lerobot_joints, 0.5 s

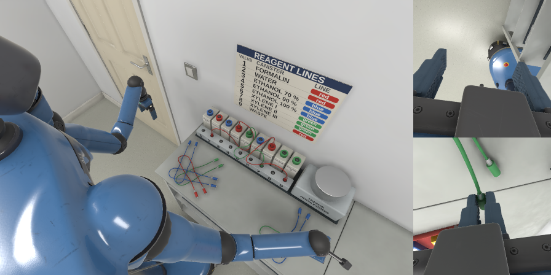R joints 49 19 73 -1 -68 -146, 449 -642 71, 25 -32 -91, 96 16 21, 12. L joints 27 20 91 0 -111 -27, 501 427 161, 0 0 -100, 0 -100 0, 94. Torso joints 786. Base. Camera 109 -391 1065, 41 39 -82, 62 -78 -6
{"right_j1.pos": 48.8, "right_j2.pos": 19.2, "right_j3.pos": 73.2, "right_j4.pos": -1.1, "right_j5.pos": -68.3, "right_j6.pos": -145.6, "right_grip.pos": 13, "left_j1.pos": 26.8, "left_j2.pos": 20.4, "left_j3.pos": 91.0, "left_j4.pos": 0.0, "left_j5.pos": -111.4, "left_j6.pos": -26.8, "left_grip.pos": 100, "t1.pos": 786.1, "forward.pos": 0.0, "left.pos": 0.0, "turn_left.pos": 0.0}

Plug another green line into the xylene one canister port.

{"right_j1.pos": 59.8, "right_j2.pos": 16.4, "right_j3.pos": 88.5, "right_j4.pos": 33.1, "right_j5.pos": -88.1, "right_j6.pos": -128.0, "right_grip.pos": 0, "left_j1.pos": 26.8, "left_j2.pos": 20.4, "left_j3.pos": 91.0, "left_j4.pos": 0.0, "left_j5.pos": -111.4, "left_j6.pos": -26.8, "left_grip.pos": 100, "t1.pos": 786.2, "forward.pos": -0.2, "left.pos": 0.1, "turn_left.pos": 0.0}
